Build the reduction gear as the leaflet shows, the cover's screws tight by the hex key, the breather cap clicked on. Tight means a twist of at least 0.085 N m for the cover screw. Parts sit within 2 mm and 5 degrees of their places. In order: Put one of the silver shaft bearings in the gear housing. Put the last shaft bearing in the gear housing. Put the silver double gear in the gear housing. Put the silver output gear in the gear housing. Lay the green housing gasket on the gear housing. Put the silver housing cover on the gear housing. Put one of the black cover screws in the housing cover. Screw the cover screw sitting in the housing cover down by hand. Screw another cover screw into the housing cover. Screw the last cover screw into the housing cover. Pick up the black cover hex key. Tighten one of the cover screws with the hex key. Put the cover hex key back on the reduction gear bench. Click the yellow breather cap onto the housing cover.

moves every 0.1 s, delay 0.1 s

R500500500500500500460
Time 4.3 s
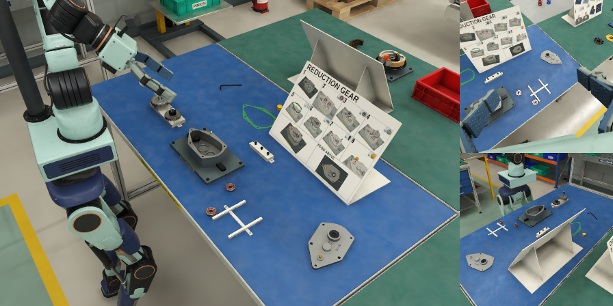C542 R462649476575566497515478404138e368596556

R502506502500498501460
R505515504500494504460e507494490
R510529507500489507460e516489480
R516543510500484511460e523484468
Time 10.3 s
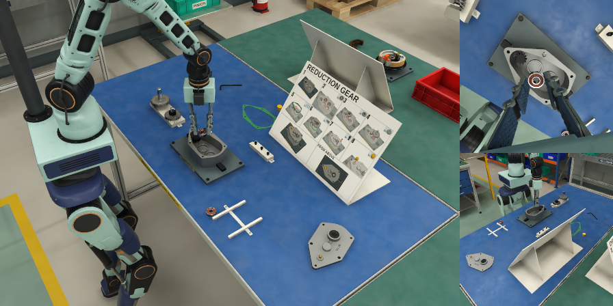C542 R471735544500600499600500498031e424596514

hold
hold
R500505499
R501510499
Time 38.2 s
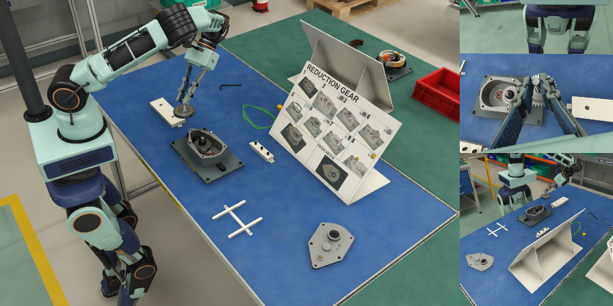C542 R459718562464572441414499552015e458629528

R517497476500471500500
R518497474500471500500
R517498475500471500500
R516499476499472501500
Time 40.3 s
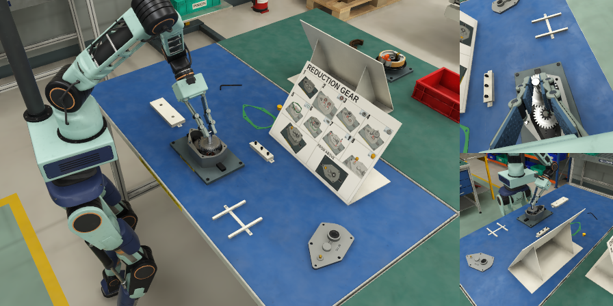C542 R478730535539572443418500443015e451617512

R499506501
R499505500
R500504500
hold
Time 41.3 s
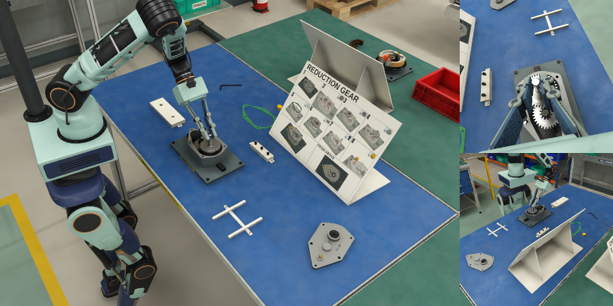C542 R478734535539572443418500443015e453620513

R500504501
R500505501
R500505500
R500503500
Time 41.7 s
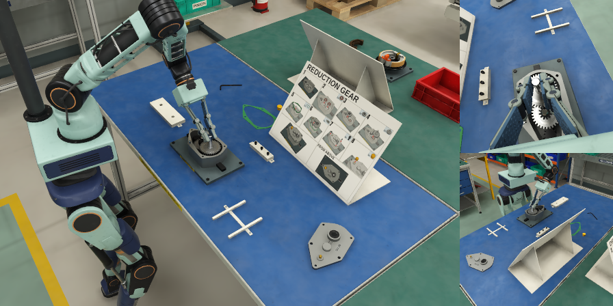C542 R478736535539572443418499443015e454621515

R499502500
hold
hold
R500500500
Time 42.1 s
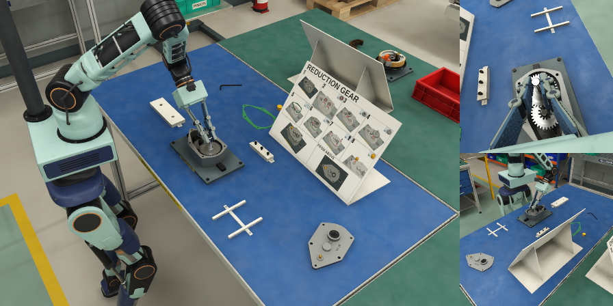C542 R478737535540572443418500443015e454622515

hold
R500499500500500500500
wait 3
R500500500500500500518
hold
hold
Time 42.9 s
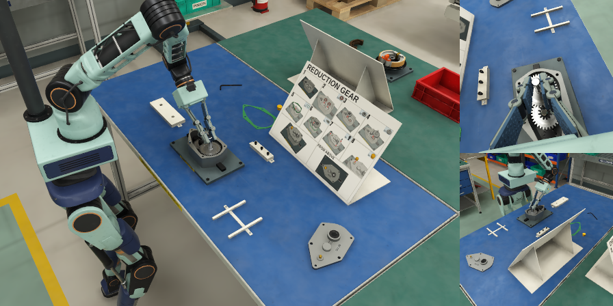C542 R478737535540572443418500442019e454622515

hold
hold
hold
R500497500
R500492500
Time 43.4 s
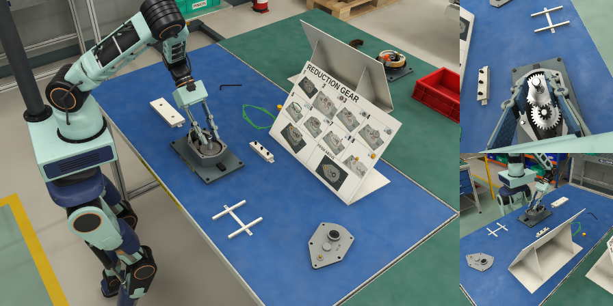C542 R478737535540572443418500443033e454621515

R503484504
R507480510500500499540
R515484522498500499540e501501511
R524492534497500499540e511514523
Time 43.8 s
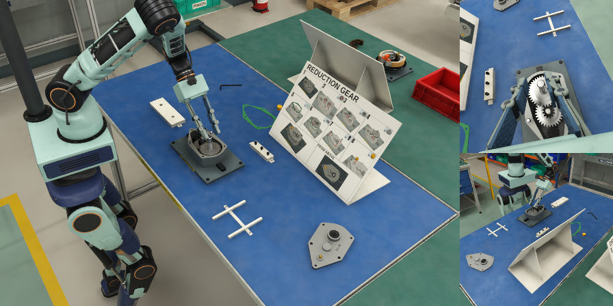C542 R480730538540571443418500442039e452618516

R531503543497500498540e517525533
R533511548497500497540e518532540
R533517548497500497540e516537543
R534519548497499497538e512539544
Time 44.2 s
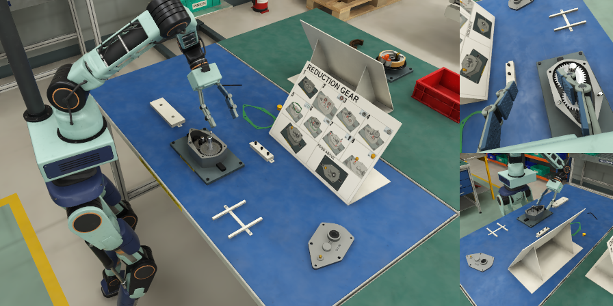C542 R494732557541568439418499443093e459632533

R534520547497499496500e508541544
R534522548497499496500e503543545
R533523547498498497500e498544545
R532522546498498496500e492545545
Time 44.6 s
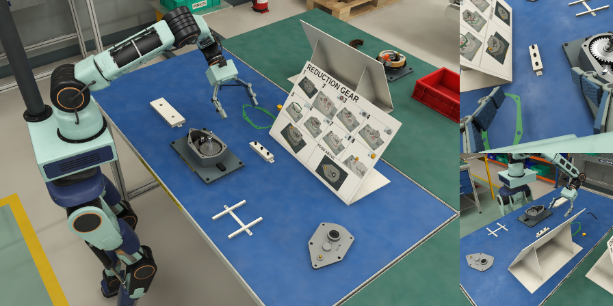C542 R508741577543563435417498444124e461651553

R529521542498498496500e488546542
R526519537498498497500
R519513526
R512508517500498498500
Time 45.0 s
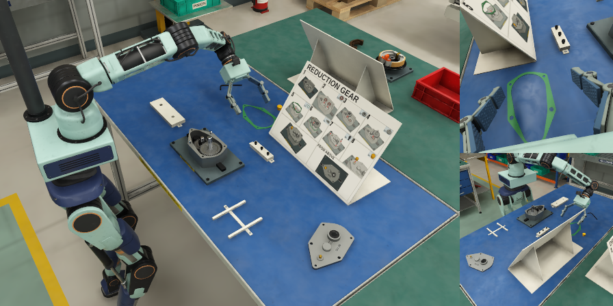C542 R521750595544559433417498444124e454671570

R506503507
R502501502
hold
hold
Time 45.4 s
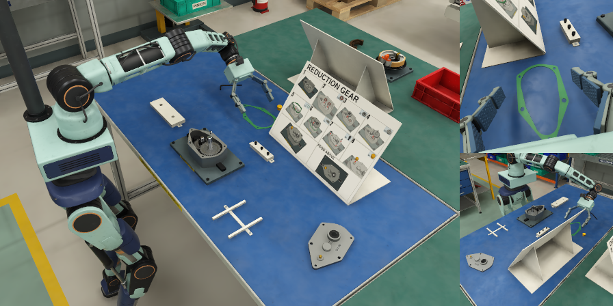C542 R522751597546559433418499443124e453673572

hold
R501504500500500499488
R501508500501500499500
R501513499
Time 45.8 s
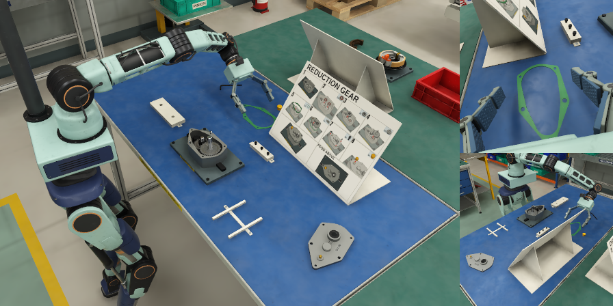C542 R522752597547559434418501443114e453674572

R501515498501501500500
R500516499
R500513500
R500509500
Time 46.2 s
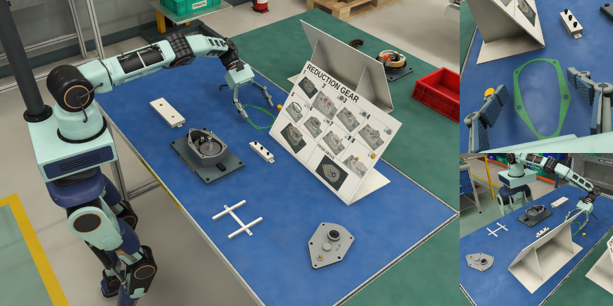C542 R523758596546559434417501444112e452679573

R500505501
R500502501
hold
hold
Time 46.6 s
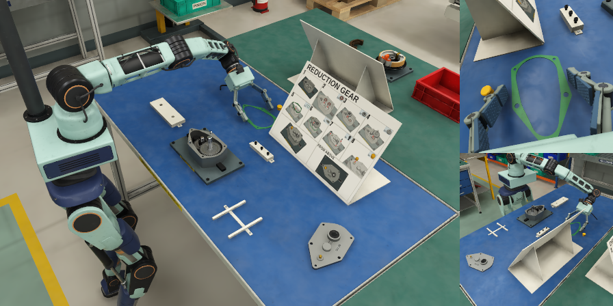C542 R523759596546559433417501444112e452680573

R500502500501500500490
hold
hold
hold
hold
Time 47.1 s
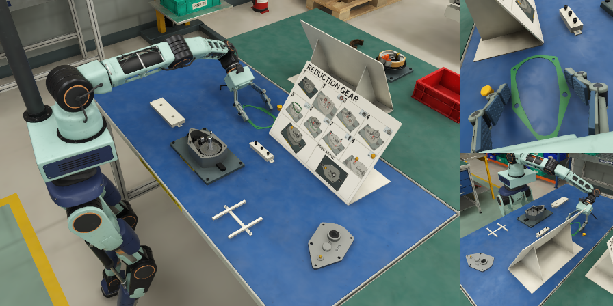C542 R522759596546559434417501444104e452680573

hold
R501500500500500499496
R500496500
R497485500
R492474498e508475489
R481467494
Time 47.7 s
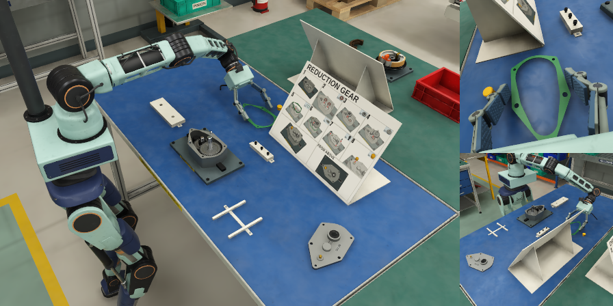C542 R521753596547559434418502443104e454673571

R472463489
R464463482500501501500
R460466475
R458470468e497449477
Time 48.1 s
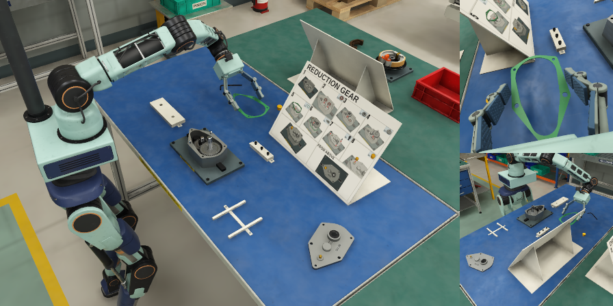C542 R508740591548559435418503442104e457651561

R459474463499502502500e494453476
R460478459e495460473
R462481456e494465472
R464485454e493468471
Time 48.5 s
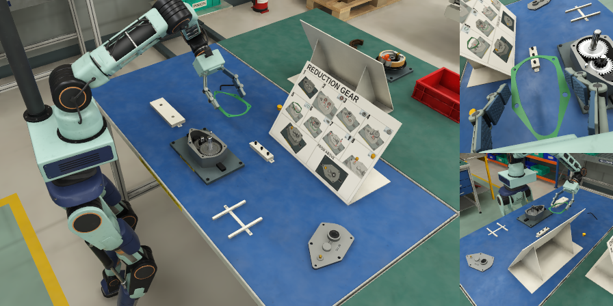C542 R489728572548560435418503442104e454631548

R466489451e492472471
R472497448e494477472
R477504448499501502500e495483474
R485513456e501495481
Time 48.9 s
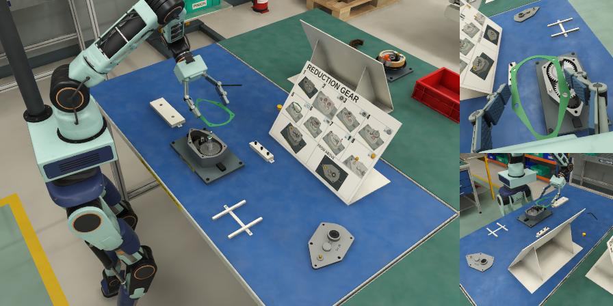C542 R478725554547560435418502442104e451620536

R491521467499501501500
R496526480
R499526491
R500520498
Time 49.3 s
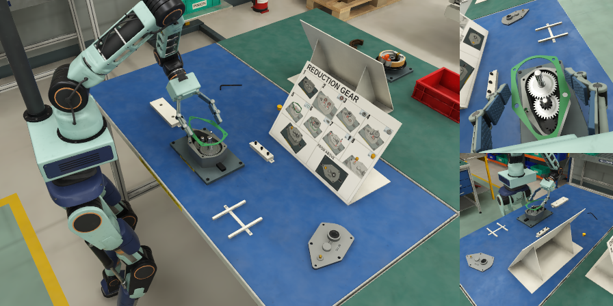C542 R474734541546559434418501443104e454625534

R500512500
R500505501
R500502500
hold
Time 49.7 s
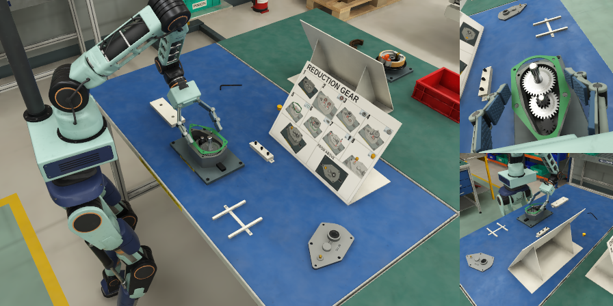C542 R474739541546559434418501443104e456627536

hold
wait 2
R499501501
R498503501500501499500
R498504500
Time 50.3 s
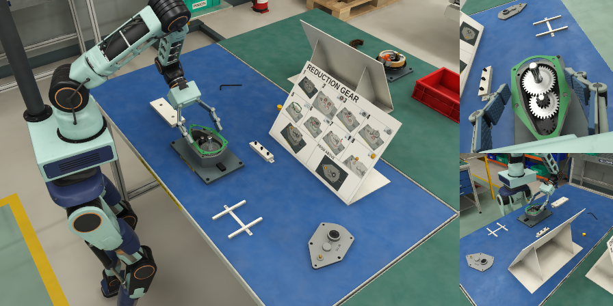C542 R474740541546559434418501443104e456628536

R499504500499500499500
R500505500
R500505501500500500500
R500505500e504506499
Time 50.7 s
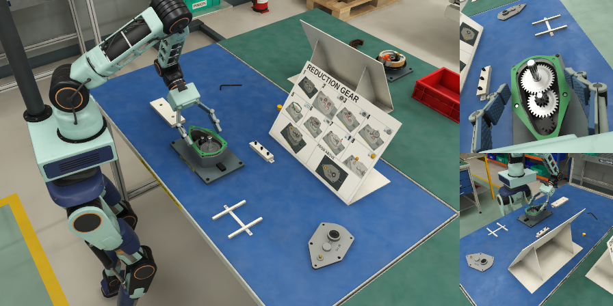C542 R474742541547558433418501443104e457630538

R500505500
R500505500
R500504500
R500503500
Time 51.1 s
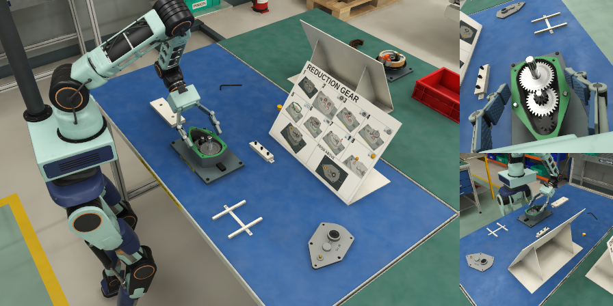C542 R473744541547558433417501444104e458632538

hold
hold
R500501500500500500512
hold
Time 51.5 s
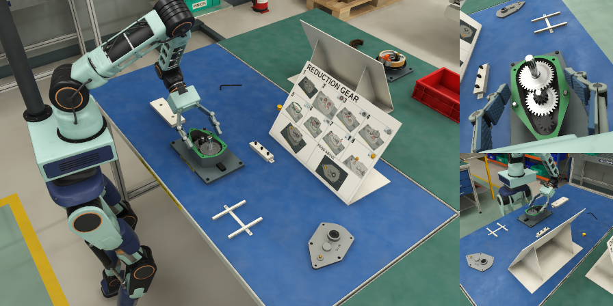C542 R473744541547558433418501443106e458632538

hold
hold
hold
hold
R500495500
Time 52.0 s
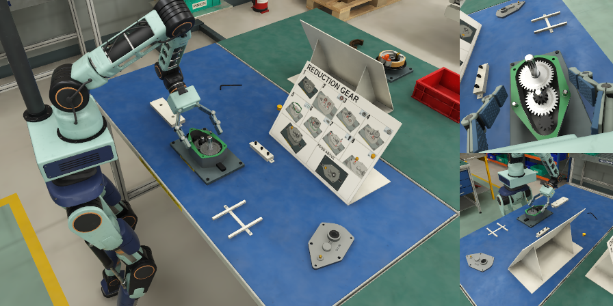C542 R473744541547558433418501443116e458632538

R500489500
R500481500
R500475500
R500476500e490482489
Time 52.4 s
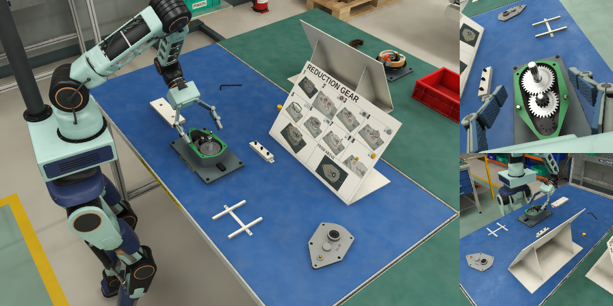C542 R474736541547558434418501443116e455625536

R500483499
R500491500
R500497500
R500500500
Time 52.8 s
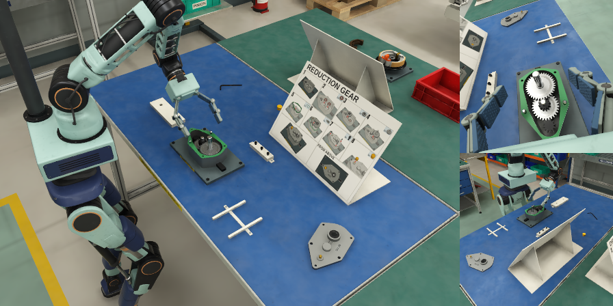C542 R473732541547558434418501443116e452622533

hold
hold
B500497502
B499491504
B498485507
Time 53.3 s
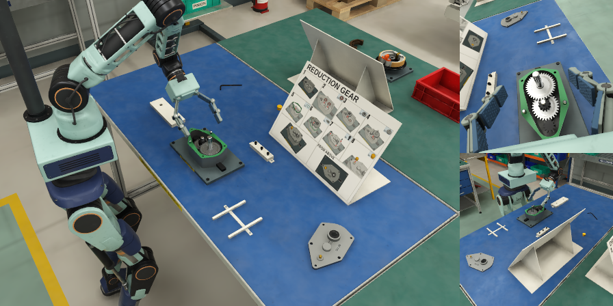C542 R474732541547558434418501443116e453622533

B497479510
B497475513
B497471515
B496468516
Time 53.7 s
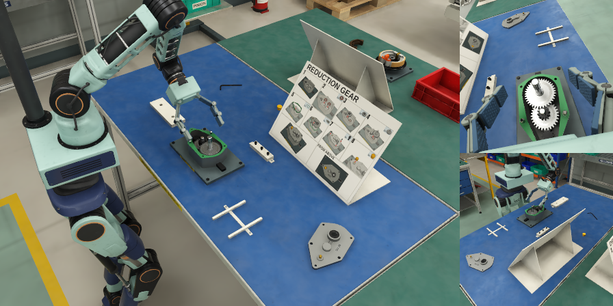C542 R476732535549558435420501441116e456622526

B496466517
B496465518
B496465518
B496466517
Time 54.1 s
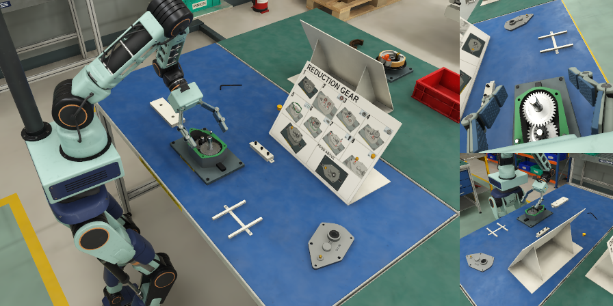C542 R480732526552558438423501436116e460622515

B497470515
B497474514
B497478512
B498482509
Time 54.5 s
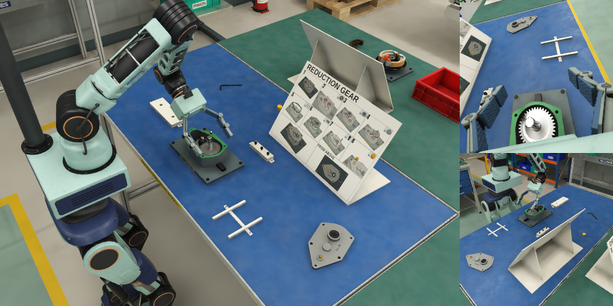C542 R484732518555558441426501433116e464622508

B499488505
B500495503
hold
hold
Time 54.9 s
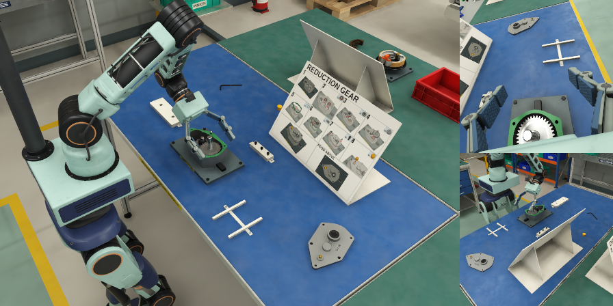C542 R485732516556558441427501432116e466622506

hold
hold
R500501494500505500506
R499501487501510500500
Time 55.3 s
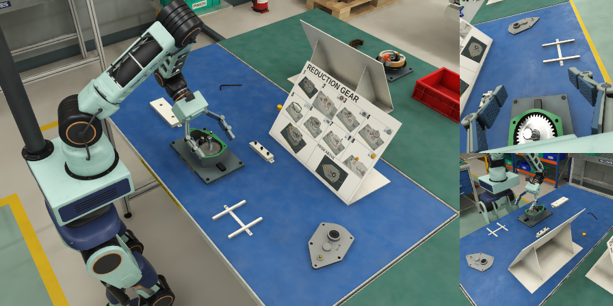C542 R485732516556558441426501432116e466622506

R499502477501517501500
R499503469501524501500
R500505465502528501500e512505476
R501505464502530501500e512506472
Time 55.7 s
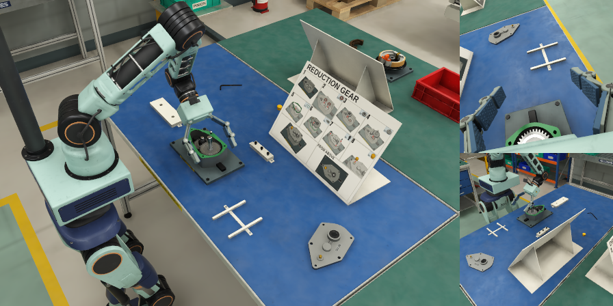C542 R485733505535560428410501457122e469623498

R502504465502530501500e510505472
R502504466502530500500e509505472
R503504467501531500500e509507471
R504504469501529500500e508508471
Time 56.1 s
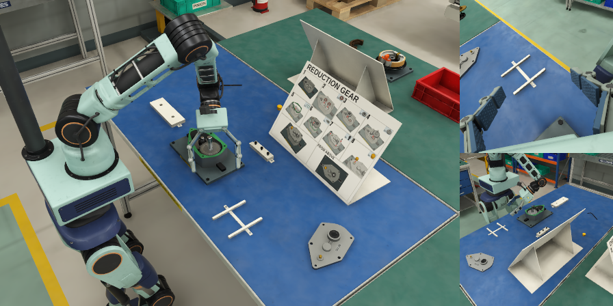C542 R485735490499563422400501502122e473626486

R506504471502529500500
R507505471502530499500
R508505473501530499500
R509504474501530499500
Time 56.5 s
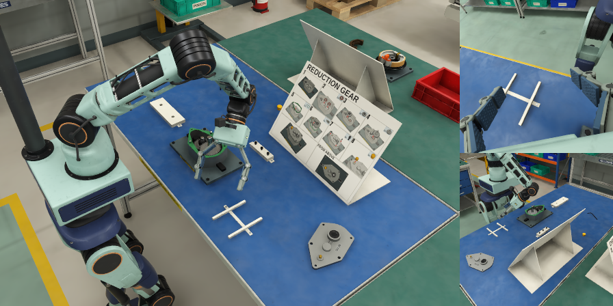C542 R488737477465564432411501546122e476630473

R511504475501530499500e505515469
R512504476501530499500e504517468
R512505477501529499500e503517471
R514505478501529498500e502517473
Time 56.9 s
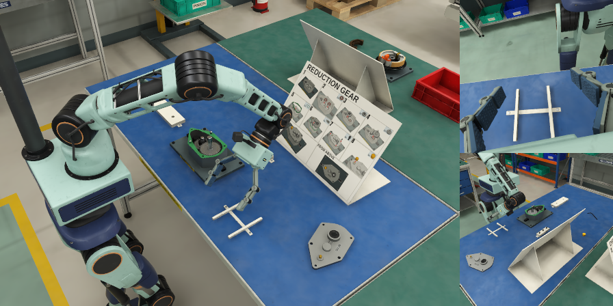C542 R493739465437566459446501584122e478637460

R515504480500529498500e502519475
R516505481500530499500
R517505483500530499500
R518505484500529499500
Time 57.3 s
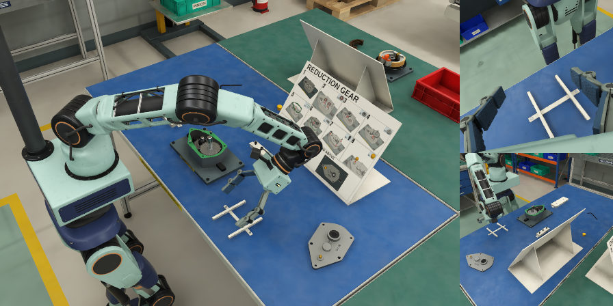C542 R499740457427567487483501599122e478646449

R520504485500529498500
R521505486500529498500
R522505488500530499500
R523505488500530499500
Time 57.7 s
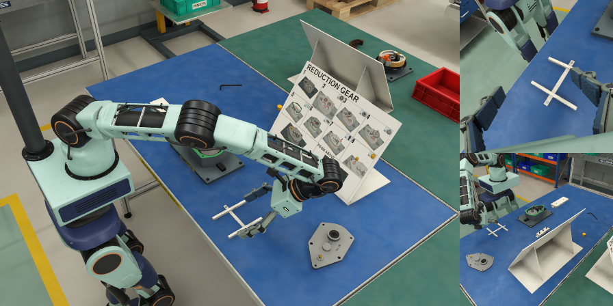C542 R510743450431569524534501594122e478657441

R525504489500530499500
R526504491500530499500
R527505492499530499500
R528505492499529499500
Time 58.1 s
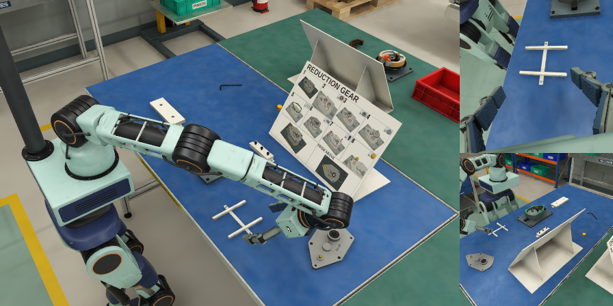C542 R520744446447569549569501573122e476667434

R529505493500530499500
R531505495500530499500e488504481
R532504496499530499500e488496480
R534504496499530499500
